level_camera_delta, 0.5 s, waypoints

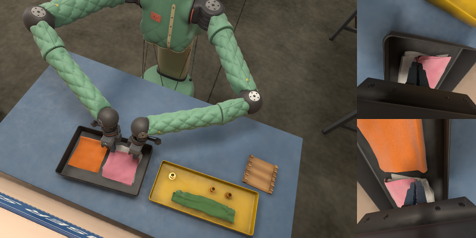R -216 1048 349, -1 94 -33, 22 33 92, 4. L -108 1048 320, -17 94 -29, -24 -32 -92, 3. Base. Camera 1089, 8 89 45, 100 -9 0

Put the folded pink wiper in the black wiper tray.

R500500504501500500496 L500502502501500500497 B500500500
